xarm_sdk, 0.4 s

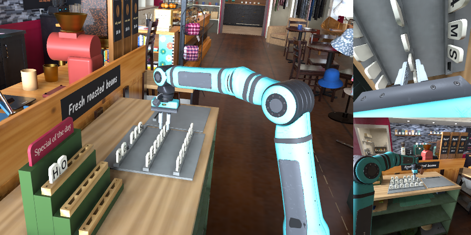R 767 -173 60, 0 0 -100, 91 41 0, 20. Base. Camera -20 912 624, 52 -77 -36, -82 -57 5
arm.set_servo_cartesian([766.7, -172.7, 59.9, -179.9, -0.1, 114.0])
arm.set_gripper_position(153)
base.move(0.0, 0.0, 0.0)

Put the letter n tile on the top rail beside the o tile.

arm.set_servo_cartesian([766.1, -173.0, 59.7, -179.9, -0.1, 114.0])
arm.set_gripper_position(0)
